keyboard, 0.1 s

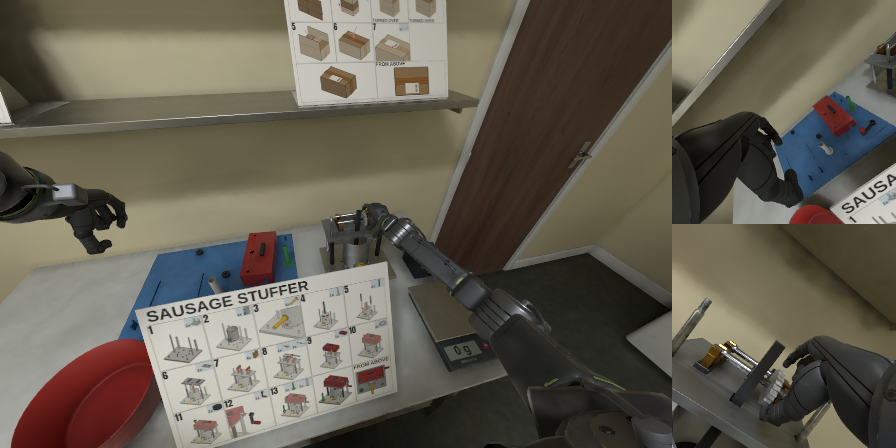R 107 508 635, -26 79 56, -18 -61 77, 39, tips 13 3 105, 13 74 105, 6 36 62, -9 34 55, -18 33 50. L -365 265 279, 0 100 -1, 23 -1 -97, 22, tips 13 -15 91, 14 -63 91, 6 -36 62, -8 -34 55, -18 -33 50. Base. Head -13 40. Camera 730, 0 64 76, 100 0 0

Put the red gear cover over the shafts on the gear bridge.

R> d1 r3 s3 x1
